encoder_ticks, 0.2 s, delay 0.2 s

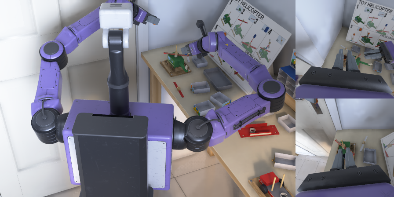R joints 117 63 73 101 98 47 -21, 623 -204 119, 61 55 -57, 67 -74 1, 11. L joints 112 13 89 57 99 56 -25, 690 -64 222, 51 -67 -54, -80 -60 0, 14. Torso joints 541. Base. Camera -968 -177 1074, 79 7 -61, 8 -100 0
3382,2769,2883,3198,3158,2585,1811,11,3317,2201,3064,2696,3176,2688,1768,14,541,0,0,2048

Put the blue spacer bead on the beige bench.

3323,2905,2837,3305,3148,2506,1764,0,3318,2201,3063,2697,3175,2688,1768,0,541,0,0,2048
